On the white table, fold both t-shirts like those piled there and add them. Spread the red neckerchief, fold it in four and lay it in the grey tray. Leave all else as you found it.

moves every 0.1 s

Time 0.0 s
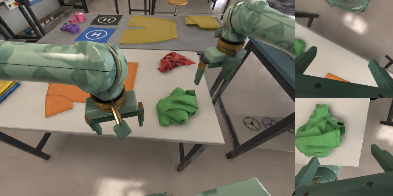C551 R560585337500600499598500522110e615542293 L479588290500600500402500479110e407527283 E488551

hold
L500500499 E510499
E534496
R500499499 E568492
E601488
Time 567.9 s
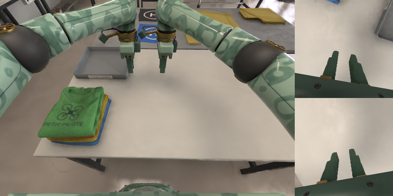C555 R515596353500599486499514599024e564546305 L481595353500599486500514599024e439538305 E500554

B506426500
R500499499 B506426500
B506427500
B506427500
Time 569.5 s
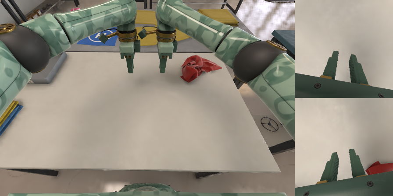C555 R515596353499599486499514599024e560546304 L481595352500599486500514599024e434538304 E500554

B502480500
B501487500
B500493500
hold
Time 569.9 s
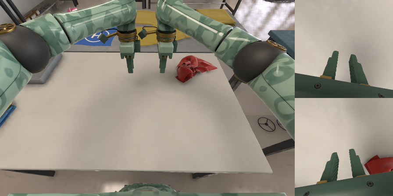C555 R515596353499599486499514599024e560546304 L481595352500599486500514599024e434538304 E500554

hold
hold
hold
hold
hold
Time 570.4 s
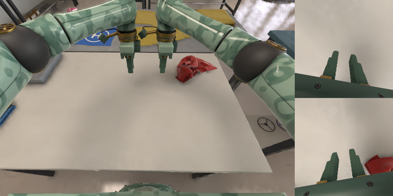C555 R515596353500599486499514599024e560546304 L481595353500599486500514599024e434538304 E500554

R505497500501504500504 L499499498
R511495500502508500505 L497499497501500500503
R515494500503510500500 L496498496
R515494500503511500500 L497498496501500500500
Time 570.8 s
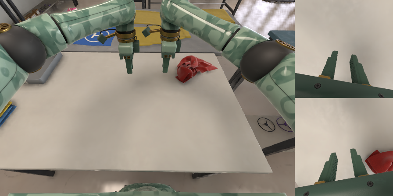C555 R518594353499599489508512599029e566546304 L480595352500599487500513599027e432538304 E500554

R515494501503512499500 L496498496501500500500
R515495501504512499504 L496498496501500500500
R516494501504512500500 L496498495501500500500
R517494501503513500500 L496498495501500500500
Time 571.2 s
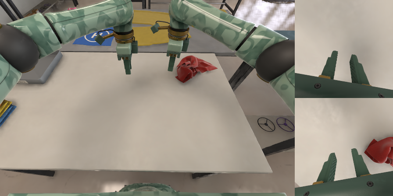C555 R525592354498600494525506597033e574545303 L478594350500599489500511599027e428537304 E500554

R518495502503514500500 L495498495501500500500
R518496502504514499504 L495499495501500500500
R519495502504514499500 L495499495501500500500
R518495501504514500500 L495498495501500500500
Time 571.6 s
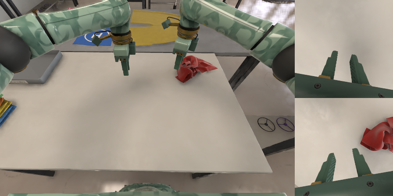C555 R532591355498600500542501591037e582543301 L477594348500600490500510600027e424537303 E500554

R518496502504514500500 L495497495502500500500
R518498502504515500504 L495498495
R519498502504515500500 L495498495501500500500
R519499503503516501500 L495498494501500500500
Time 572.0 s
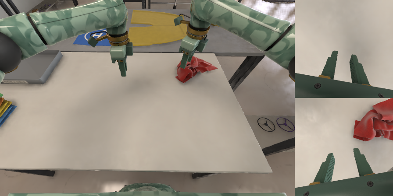C555 R540589356499600507563495578041e589542299 L474593346500600493500507600027e420537302 E500554

R518499503503516501500 L495498494
R518500502502515502503 L494499495501499500500
R518500502502515502500 L495499495
R518500502502515503500 L495498495502500500500
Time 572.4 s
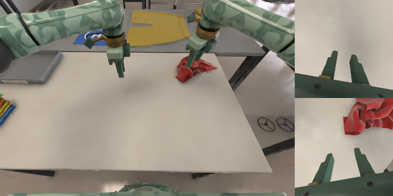C555 R548589357499599510579495561044e595542296 L472593344500600494499506600027e416536301 E500554

R517500502503515502500 L495498495
R517500502503515502500 L495498495501500500500
R516500503502515502500 L495498495501500500500
R516500503502514502503 L495498495501500500503
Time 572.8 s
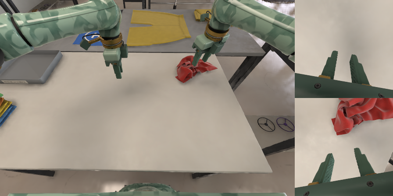C555 R555590358498599514591495542044e600542293 L470592342500600496499504600027e412536300 E500554

R515501503502514502500 L495498495501500500500
R514501502502514502500 L496498495501500500500
R514501502502513502500 L496498495501500500500
R514501502502512502500 L495498496501500500500
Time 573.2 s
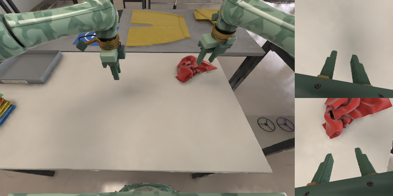C555 R561590360499598517597497523047e603542291 L468592341500600498499502600030e409535299 E500554

R512502502502512502500 L495499496501500500500
R512502503502511502503 L496499496501500500500
R511502503502510502500 L497499496501500501500
R510502502501510501500 L497498497
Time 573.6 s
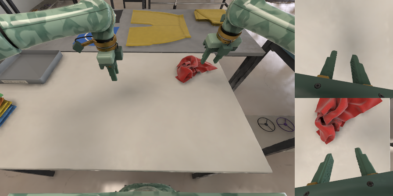C555 R566591361499598520600500507047e606543289 L466591339500600500499500600030e407535298 E500554

hold
R502500500501502500500 L499499498
hold
hold
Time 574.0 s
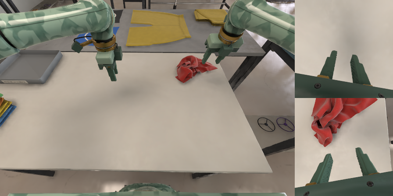C555 R568592361500598521600500501050e607543289 L466591339500600500499500600030e406535298 E500554

R500499499
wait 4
R501500500
hold
hold
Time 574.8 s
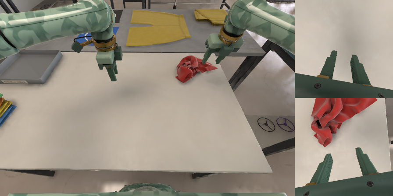C555 R568592361500598521600500501050e607543289 L466591339500600500499500600030e406535298 E500554

hold
R505501504501501500500
R510504510503502500497
R513506513505503500500
R514506514506503500500
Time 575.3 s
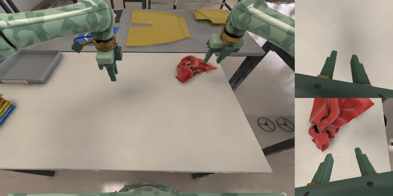C555 R571593364500597524600500499047e607544288 L466591339500600500499500600030e406535298 E500554

R516506514506503499500
R516508515506503499500
R515509516506503500500
R515510516507503500497
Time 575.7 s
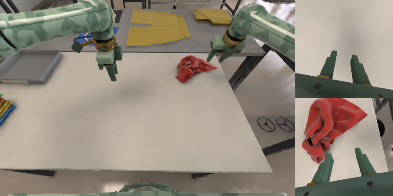C555 R578597371502595532600500494047e607547288 L466591339500600500499500600030e406535298 E500554

R516510516507503499500
R516511517507504499500
R515512517507504500500
R515513516507504500500 L500500500
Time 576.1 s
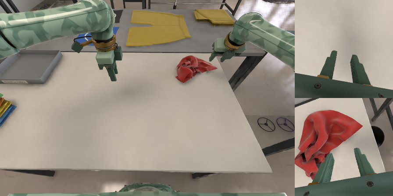C555 R585602379505591541599500489044e606550288 L466591339500600500499500600030e406535298 E500554

R515513515507503499500
R514514515507503499500
R512514515507503499500
R512515514507503499500
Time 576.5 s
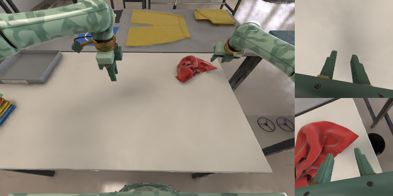C555 R591608385508587549599500485044e604554288 L466591339500600500499500600030e406535298 E500554

R511515513507503499500
R510516512506502499500
R509515512506502499500
R509515511505502499500
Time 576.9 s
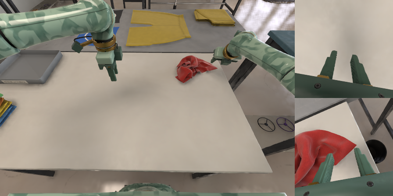C555 R595614390510583555598500482044e601558290 L466591339500600500499500600030e406535298 E500554

R508514510505502499500
R507513508504502499500
R503508504503502499500
R501502501
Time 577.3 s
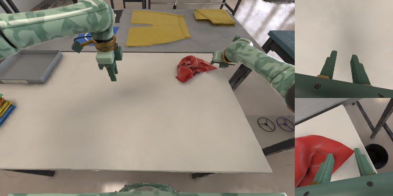C555 R598621394513579559598500479044e597561291 L466591339500600500499500600030e406535298 E500554

hold
hold
R499502501500500500497
R499504502500499500495
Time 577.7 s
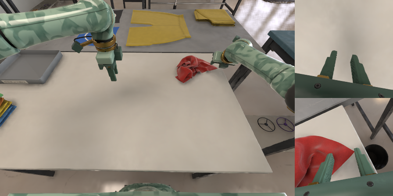C555 R598621394514579560598500478041e596561291 L466591339500600500499500600030e406535298 E500554

R498506502
R499506502
R499507503
R499507503501500500497
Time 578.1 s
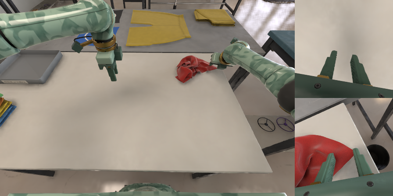C555 R598623395513579560598500479039e593562293 L466591339500600500499500600030e406535298 E500554

R499507502
R499505502
R500503501
hold
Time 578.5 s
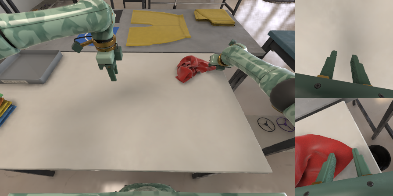C555 R597626396513579560598500479036e590563294 L466591339500600500499500600030e406535298 E500554

hold
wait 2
R500501499
R500502499
R500503500
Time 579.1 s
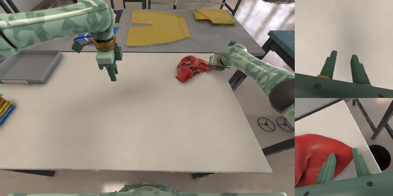C555 R597627396513579560598500479036e590563294 L466591339500600500499500600030e406535298 E500554

R500503500
R500503499
R500503499
R499503500
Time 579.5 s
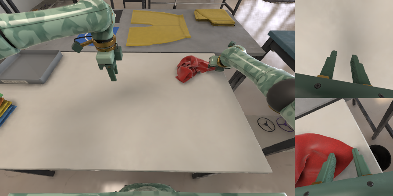C555 R597628397513579561598500479036e588564294 L466591339500600500499500600030e406535298 E500554

hold
hold
R500503499
hold
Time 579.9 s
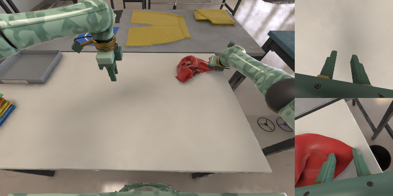C555 R597628397513578561598500479036e588564294 L466591339500600500499500600030e407535298 E500554

hold
hold
R500502499500500501494
hold
hold
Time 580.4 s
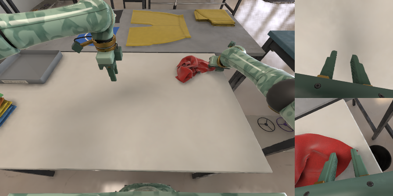C555 R598628397513578561598500479030e589564294 L466591339500600500499500600030e406535298 E500554

R499503499
R499503500499500500495
hold
hold
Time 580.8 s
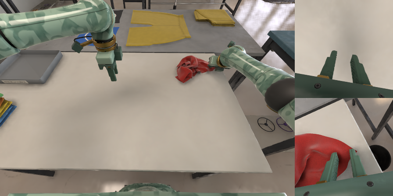C555 R597628397513578561598500479025e588564295 L466591339500600500499500600030e407535298 E500554

R500502499500500501500
R500502499500500501495
hold
R499503499
hold
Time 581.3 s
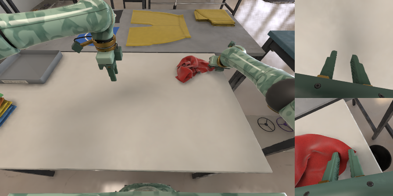C555 R598628397513578561598500479020e588564294 L466591339500600500499500600030e407535298 E500554

R499503499499500500494
hold
hold
R499503499500500501500
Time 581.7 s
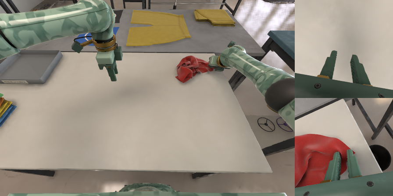C555 R598628397513579560598500479015e588564295 L466591339500600500499500600030e407535298 E500554

R499503499500500501496
hold
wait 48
R500503499499500500497
R500503499499500500497
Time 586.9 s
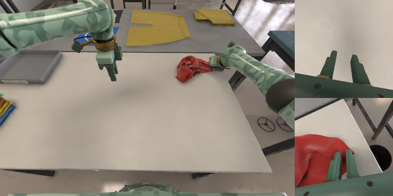C555 R598628397513578561598500479011e588564294 L466591339500600500499500600030e406535298 E500554

R499503499500500500497
R499502499500500500497
R500503499
R500503499499500500508
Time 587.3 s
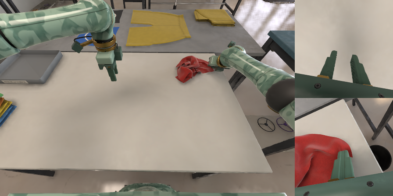C555 R597628397513578561598500479000e588564294 L466591339500600500499500600030e406535298 E500554

hold
hold
R500503499499500501495
hold
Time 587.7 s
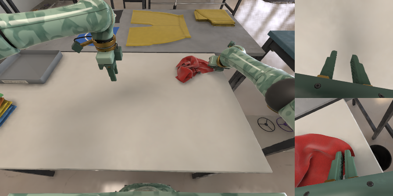C555 R597628397513579560598500479001e588564295 L466591339500600500499500600030e407535298 E500554

R500503499500500500500
hold
hold
hold
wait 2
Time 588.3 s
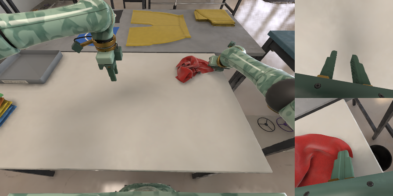C555 R597628397513578561598500479000e588564294 L466591339500600500499500600030e407535298 E500554

R500497499
R500495498
R499490498
R499488497499500500500
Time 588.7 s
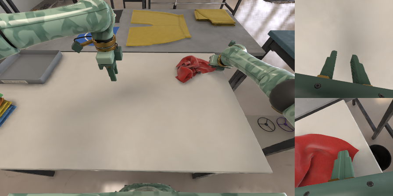C555 R597626396513579560598500479000e591563293 L466591339500600500499500600030e406535298 E500554

R498486497
R499487498
R499488498
R499490498
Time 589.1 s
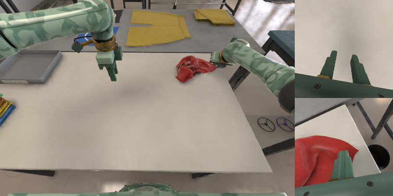C555 R597621395513579560598500479000e594561292 L466591339500600500499500600030e406535298 E500554

hold
R499497499
hold
R500499500
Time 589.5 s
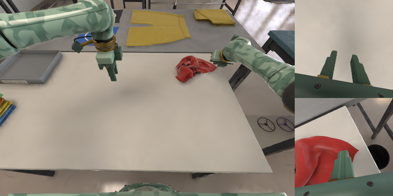C555 R596620395513579560598500479000e595561292 L466591339500600500499500600030e406535298 E500554

hold
hold
R499503501500500500518
R498506503500500500540
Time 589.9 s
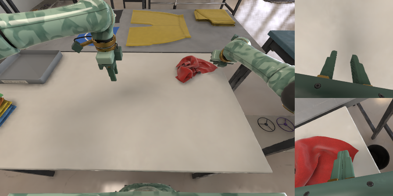C555 R596620396513579560598500479013e594561292 L466591339500600500499500600030e406535298 E500554

R498508503500500500528
R499508503500500499508
R499509503
R499509502
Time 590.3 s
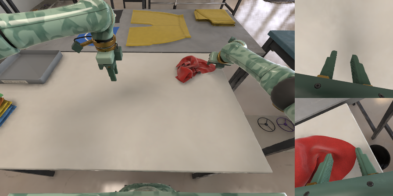C555 R596624397513579560598499479048e589562294 L466591339500600500499500600030e406535298 E500554

R499509501
R500507501
R501504500
hold
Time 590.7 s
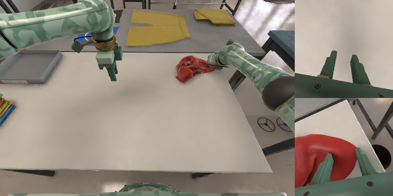C555 R596627398513579560598499479048e586563295 L466591339500600500499500600030e406535298 E500554

hold
hold
hold
R500500500
R500501501
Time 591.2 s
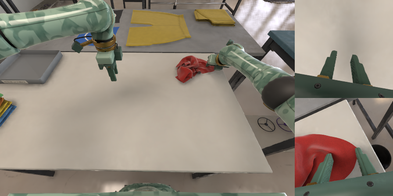C555 R596627398514579560598499479048e586563295 L466591339500600500499500600030e406535298 E500554

hold
R500500501
R501501500
R500501501
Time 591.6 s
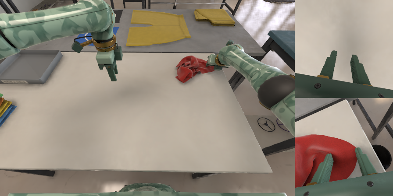C555 R596628398514579560598499479048e583563296 L466591339500600500499500600030e406535298 E500554

hold
R499500499500500501500
R500501495498501502500
R501502492496502502500
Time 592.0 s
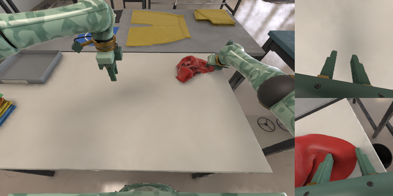C555 R596628398513580559598500478048e583563296 L466591339500600500499500600030e406535298 E500554

R501503490495503502500
R500504490495503503500
R500505489495503503500
R500506488494504503500
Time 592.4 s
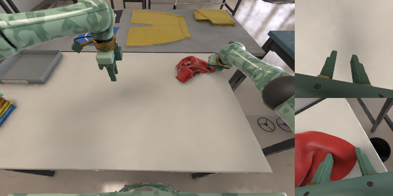C555 R596628394513584553597502474048e586563296 L466591339500600500499500600030e407535298 E500554

R500507488494504503500
R499508487494504504500
R499509486493504504500
R500509485492504504500
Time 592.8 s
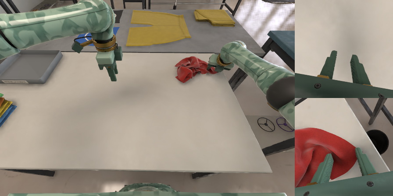C555 R596628390512588546595503468048e588563295 L466591339500600500499500600030e407535298 E500554

R499510484492504504500
R498510484491504505500
R498510483491504505500
R498510483491504505500
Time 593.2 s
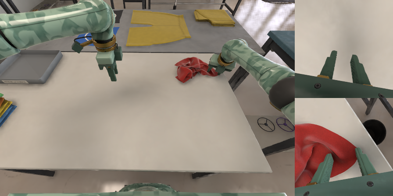C555 R595629385511593536593504463048e590562295 L466591339500600500499500600030e407535298 E500554

R498510483491505505500
R497509484491505506500
R497509484491504505500
R497508484492504505500
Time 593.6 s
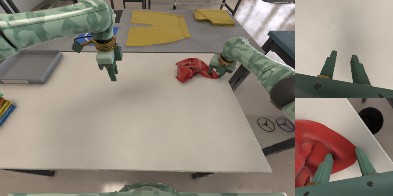C555 R594629379508596525590504457048e590561295 L466591339500600500499500600030e407535298 E500554

R497507485492504505500
R497507486492504504500
R497506486492503504500
R497505486492503504500
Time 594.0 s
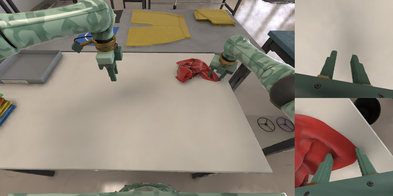C555 R593629374504599515588503453048e589561295 L466591339500600500499500600030e407535298 E500554

R497505488493503503500
R497504489493503503500
R497504489493503503500
R497503490494503503500
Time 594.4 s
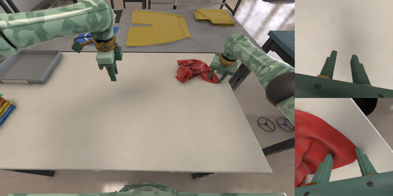C555 R591629370502600505586501449048e587560296 L466591339500600500499500600030e407535298 E500554

R497503491495503502500
R498503493496502502500
hold
hold
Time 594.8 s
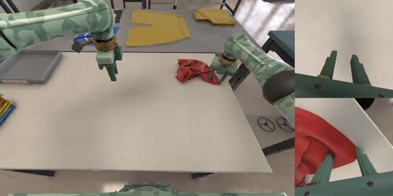C555 R591629368500600501585500447048e585559297 L466591339500600500499500600030e407535298 E500554

R500502498
hold
hold
R500502499
